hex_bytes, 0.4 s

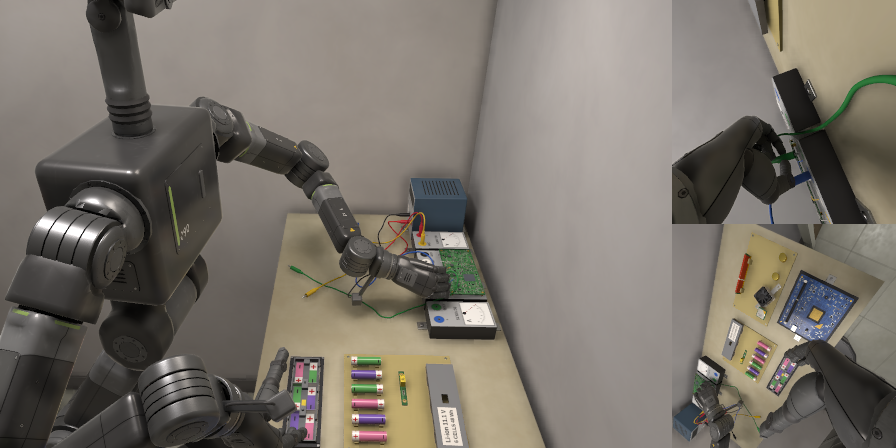R -59 584 500, 34 29 90, 17 92 -36, 96, tips 15 -12 123, 21 106 124, 4 106 125, -13 107 122, -28 104 102. L 255 770 994, 74 38 56, -60 -1 80, 1, tips 17 -34 107, 18 -58 108, 6 -43 74, -10 -40 66, -21 -39 59. Base. Camera 835, 0 52 85, 100 -1 0

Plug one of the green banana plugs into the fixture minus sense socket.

80080080080080080000080080080080080080080080080080080080080080080080D8157F2800800800FFF8097B67CB8128427C67FA8097D68008007DD80D8017DB800800800
